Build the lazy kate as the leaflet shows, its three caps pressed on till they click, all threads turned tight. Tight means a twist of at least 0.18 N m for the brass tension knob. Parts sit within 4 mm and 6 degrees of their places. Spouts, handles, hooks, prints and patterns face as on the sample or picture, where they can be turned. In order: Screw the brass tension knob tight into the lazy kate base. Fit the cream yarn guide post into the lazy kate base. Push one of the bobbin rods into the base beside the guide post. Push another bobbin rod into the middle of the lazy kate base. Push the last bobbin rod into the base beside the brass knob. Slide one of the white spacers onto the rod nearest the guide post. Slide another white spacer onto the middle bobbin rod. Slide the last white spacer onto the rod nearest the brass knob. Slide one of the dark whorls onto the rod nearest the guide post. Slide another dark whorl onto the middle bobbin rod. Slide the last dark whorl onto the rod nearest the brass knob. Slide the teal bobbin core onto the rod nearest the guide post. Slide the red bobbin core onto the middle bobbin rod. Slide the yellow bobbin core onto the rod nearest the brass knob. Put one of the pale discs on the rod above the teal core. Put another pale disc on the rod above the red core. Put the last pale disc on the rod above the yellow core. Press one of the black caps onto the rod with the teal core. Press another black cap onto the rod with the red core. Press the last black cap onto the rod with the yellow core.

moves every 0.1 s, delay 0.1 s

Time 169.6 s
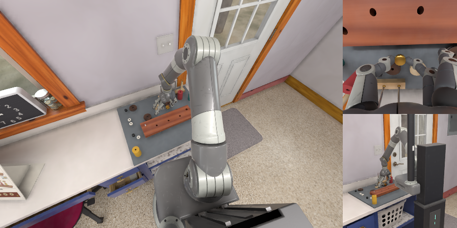C556 R492704407500600500408500460025t500475676i530604673m500524678r470600674e523560348 E485556

R473488474500484500500
R472495473500483500500i500495502
R471497473500483500500i500495502r500497501
R471498473500483500500
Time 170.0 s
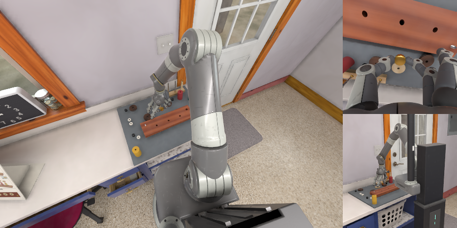C556 R480699395500600500421500439025t500475676i530599674m500524678r470597675e519555343 E485556

R471498472499483500500i500496502r500498501
R471497472499483500500
R472497473500483500500
R472498473500483500500
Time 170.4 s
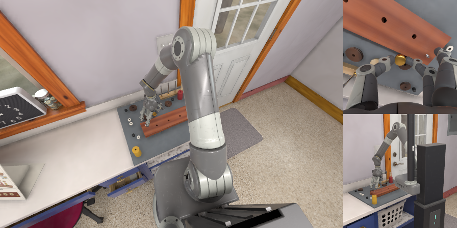C556 R466698381500600500443500418025t500475676i530594676m500524678r470595676e513553340 E485556

R472498474500484500500
R476498477499486500500
R481498481499488500500
R487499487500492500500
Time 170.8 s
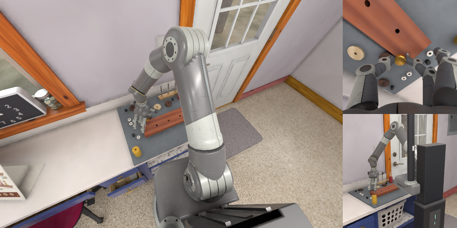C556 R456697372500600500460500408025t500475676i530594677m500524678r470595676e509552338 E485556

R492499492500495501500
R496499497
hold
R500500500500500500500
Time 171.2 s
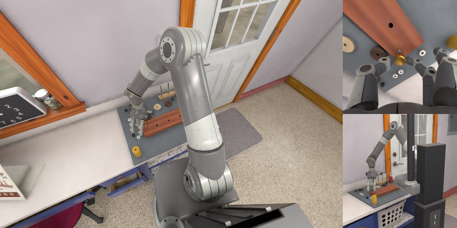C556 R453697369500600500466500406025t500475676i530594677m500524678r470595676e508552337 E485556

hold
hold
hold
R503503500
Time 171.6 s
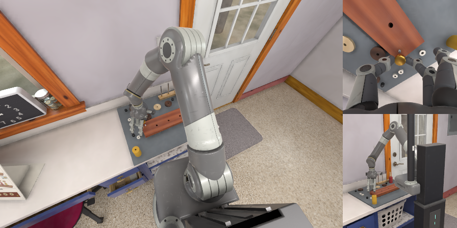C556 R453697369500600500466500406025t500475676i530594677m500524678r470595676e508552337 E485556

R504506499
R504507499
R504506499
R503504499
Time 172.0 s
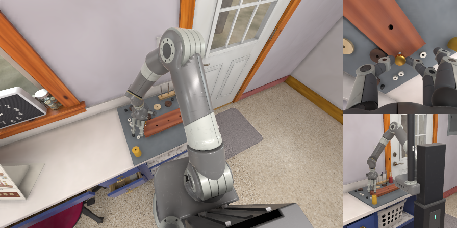C556 R454700369500600500466500406025t500475676i530594677m500524678r470595676e507553338 E485556

R501504500
R500504500
R500504500
R500504500
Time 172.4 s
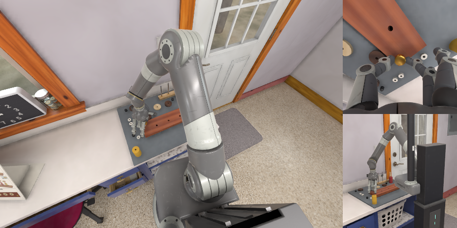C556 R455702369500600500466500406025t500475676i530594677m500524678r470595676e507554339 E485556

R500503500
hold
R500500500
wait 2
R500502500t500511497m500484495
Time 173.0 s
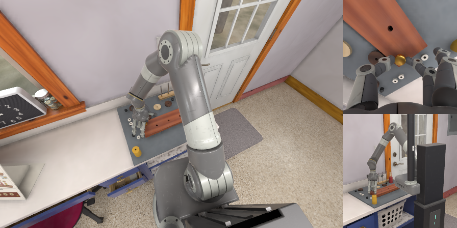C556 R454703369500600500466500406025t500475676i530594677m500524678r470595676e506555339 E485556

R500503500t500510497m500486495
R500503500t500509497m500486496
R500503499m500487496
Rt500508497
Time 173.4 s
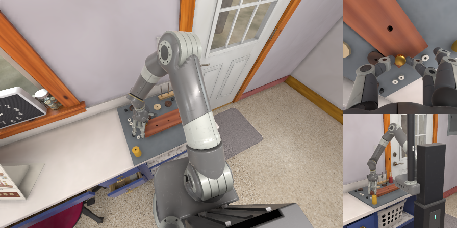C556 R454705369500600500466500406025t500475676i530594677m500524678r470595676e506556340 E485556

R500500500500503500500
R500501500500521500500
R500501500500540500500m500488496
R500500500500549500500t500508498
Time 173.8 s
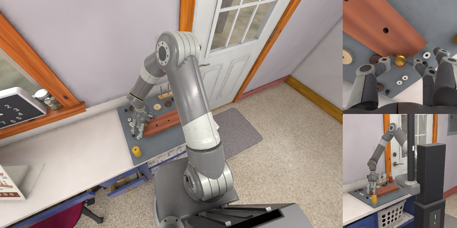C556 R455705369500600500431500427025t500475676i530594677m500524678r470595676e503555338 E485556

R500500500500551500500
R500500500500550500500
R500500500500549499500
R500500500500549499500
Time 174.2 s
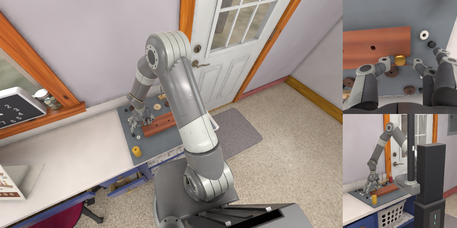C556 R455705369500600500400500496025t500475676i530594677m500524678r470595676e496553333 E485556

R499500500500550500500
R500500500500550500500
R500500500500550500500
R500500500500549500500
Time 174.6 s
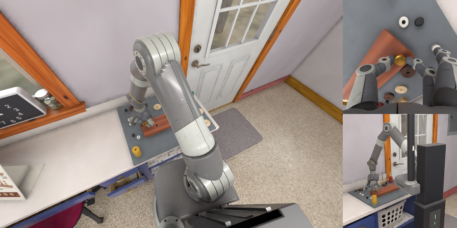C556 R455705369500600500420500560025t500475676i530594677m500524678r470595676e490553328 E485556

R500500500500549500500
R500500501500550500500
R500500501500550500500
R500500500500550500500
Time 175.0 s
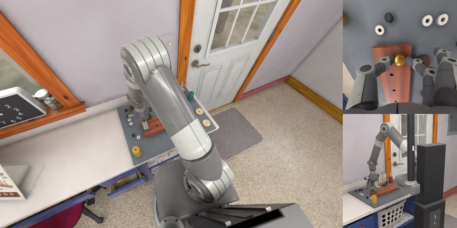C556 R454705369500600499484501599025t500475676i530594677m500524678r470595676e483553323 E485556

R500500500501550500500
R500500500501549500500
R500500500500549500500
R500500501500549500500e480506484
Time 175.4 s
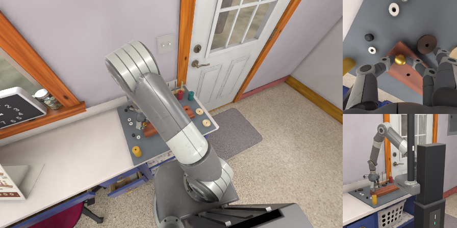C556 R454705369500600500557500582025t500475676i530594677m500524678r470595676e476554317 E485556

R500500501500549500500
R500500500500549500500
R501500500500550500500
R501500500500550499500
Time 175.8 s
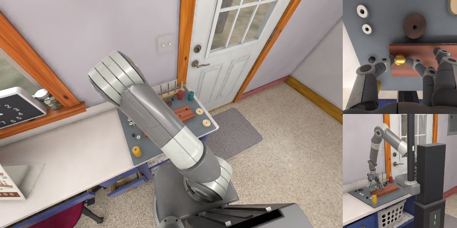C556 R454705369499600500598501519025t500475676i530594677m500524678r470595676e467557310 E485556

R500500500500550499500
R500500500500549500500
R501500500500546500500t500506498m500492498
R500500500500531500500t500502499m500497499
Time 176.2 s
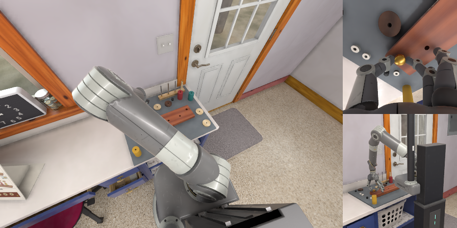C556 R454705369500600500582500442026t500475676i530594677m500524678r470595676e459562303 E485556

R500500500500514500500t500499500m500501500
R501499500500505500500t500497500m500502500
R500498499500497500500t500496500m500503500
R500499499500478500500
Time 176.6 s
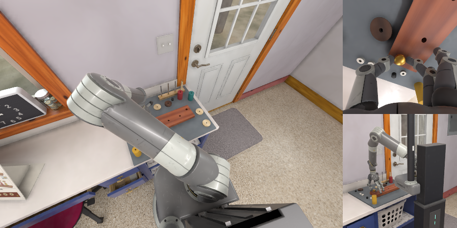C556 R454704369500600500581500442032t500472676i530594677m500527678r470595676e458562302 E485556

R500499500500458500500t500497500i500502499r500502499
R501500501500450500500i500516492r500515492
R500500500500449500500i500517491r500520489
R500500499500449500500i500517490r500523485
